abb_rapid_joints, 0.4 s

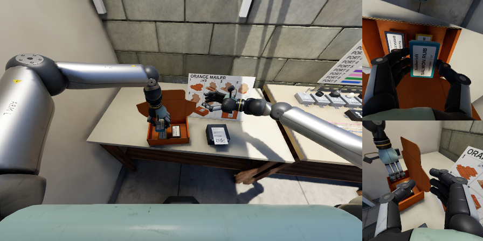R joints 47 65 -61 107 -18 19 152, 602 -135 1056, 43 87 -25, 90 -44 2, 30, tips 0 -25 145, 23 23 147, 0 23 147, -23 23 147. L joints 99 24 -112 92 -71 7 72, 550 119 928, 0 -1 -100, -8 100 -1, 51, tips 0 36 145, 23 -33 147, 0 -33 147, -23 -33 147. Torso joints 774. Base. Head 0 52. Camera 131 -2 1493, 62 0 -79, 0 -100 0
T_ROB_R: MoveAbsJ [47.5,64.5,-61.5,106.6,-17.9,19.3,151.5], vmax, fine, tool0;
T_ROB_R: g_MoveTo 30.4;
T_ROB_R: Set_thumb [0.0,-24.9,144.9];
T_ROB_R: Set_index [23.0,23.0,147.1];
T_ROB_R: Set_middle [0.0,23.2,146.8];
T_ROB_R: Set_ring [-23.0,23.1,147.0];
T_ROB_L: MoveAbsJ [98.5,23.8,-112.0,91.8,-70.7,7.5,72.3], vmax, fine, tool0;
T_ROB_L: g_MoveTo 51.3;
T_ROB_L: Set_thumb [0.0,36.0,144.9];
T_ROB_L: Set_index [23.0,-33.2,146.6];
T_ROB_L: Set_middle [0.0,-33.1,146.5];
T_ROB_L: Set_ring [-23.0,-32.9,146.6];
Set_torso [773.6];
Set_base [0.0,0.0,0.0];
Set_head [0.0,51.7];

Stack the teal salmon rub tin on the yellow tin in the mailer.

T_ROB_R: MoveAbsJ [47.5,64.5,-61.5,106.4,-17.9,19.4,151.5], vmax, fine, tool0;
T_ROB_R: Set_thumb [0.0,-24.8,145.0];
T_ROB_R: Set_index [23.0,22.8,147.2];
T_ROB_R: Set_middle [0.0,22.6,147.2];
T_ROB_R: Set_ring [-23.0,23.0,147.1];
T_ROB_L: MoveAbsJ [94.8,23.2,-113.3,89.2,-68.0,5.0,70.5], vmax, fine, tool0;
T_ROB_L: g_MoveTo 35.8;
T_ROB_L: Set_thumb [0.0,23.3,142.8];
T_ROB_L: Set_index [23.0,-25.8,145.5];
T_ROB_L: Set_middle [0.0,-27.0,145.5];
T_ROB_L: Set_ring [-23.0,-26.0,145.6];
Set_base [0.1,0.0,0.0];
